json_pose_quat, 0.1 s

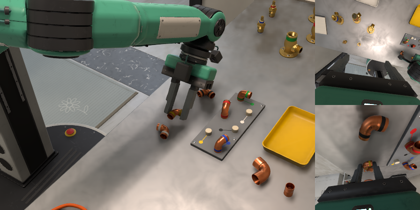R 557 5 22, -2 -60 -80, 100 -3 0, 31. L 603 374 245, 0 0 -100, 0 -100 0, 110. Camera 904 -583 688, -41 60 -69, 85 52 -5
{"right": {"position": [0.557, 0.005, 0.022], "rotation": [0.219, 0.682, 0.660, -0.226], "gripper": 0.031}, "left": {"position": [0.603, 0.374, 0.245], "rotation": [0.001, 1.000, 0.000, -0.001], "gripper": 0.110}}

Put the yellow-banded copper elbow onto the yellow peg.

{"right": {"position": [0.558, 0.005, 0.033], "rotation": [0.216, 0.689, 0.654, -0.225], "gripper": 0.024}, "left": {"position": [0.602, 0.374, 0.245], "rotation": [0.000, 1.000, 0.000, -0.001]}}
